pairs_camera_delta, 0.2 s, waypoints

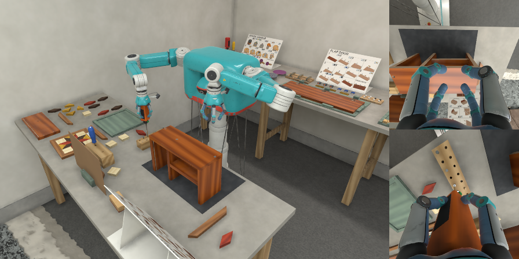R -292 -86 1620, 2 85 53, -47 48 -74, 35, tips 0 -24 122, 25 0 123, 0 24 122, -23 0 122. L 84 -53 1261, 1 86 52, 100 0 -2, 42, tips 0 27 123, 27 0 123, 0 -28 123, -28 0 123. Base. Camera 967, -2 -85 -52

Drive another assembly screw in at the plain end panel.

R: position x=+0 y=+3 z=+1 rotation rx=+0.1 ry=+0.0 rz=+0.0 grip=-15 thumb thumb_x=+0 thumb_y=+34 thumb_z=-24 index index_x=-45 index_y=+0 index_z=-38 middle middle_x=+0 middle_y=-45 middle_z=-39 ring ring_x=+43 ring_y=+0 ring_z=-37 | L: position x=+0 y=+1 z=+0 grip=-1 thumb thumb_x=+0 thumb_y=+0 thumb_z=-1 index index_x=+0 index_y=+0 index_z=+0 middle middle_x=+0 middle_y=-1 middle_z=+0 ring ring_x=+0 ring_y=+0 ring_z=+0 | base forward=+0 left=+0 turn_left=+0.0
